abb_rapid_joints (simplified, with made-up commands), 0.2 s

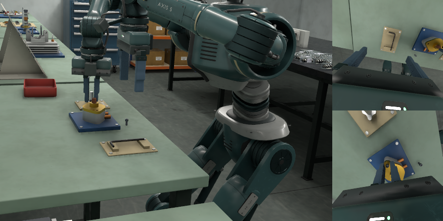R joints 109 19 -112 95 -73 73 -1, 452 -47 66, 0 0 -100, -94 33 0, 15. L joints 104 51 -84 109 104 -103 60, 416 215 180, 0 0 -100, 0 -100 0, 110. Torso joints 339. Base. Camera 735 1183 417, -38 -88 -29, -92 38 7
T_ROB_R: MoveAbsJ [109.0,18.9,-112.2,95.1,-72.8,73.4,-0.6], v10, fine, tool0;
T_ROB_R: g_MoveTo 15.5;
T_ROB_L: MoveAbsJ [103.7,51.1,-83.7,109.0,103.9,-103.0,59.8], v10, fine, tool0;
T_ROB_L: g_MoveTo 110.0;
Set_torso [339.0];
Set_base [0.0,0.0,0.0];

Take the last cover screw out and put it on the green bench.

T_ROB_R: MoveAbsJ [110.7,18.2,-114.5,95.1,-71.0,71.7,25.8], v50, fine, tool0;
Set_base [-0.1,-0.1,0.0];
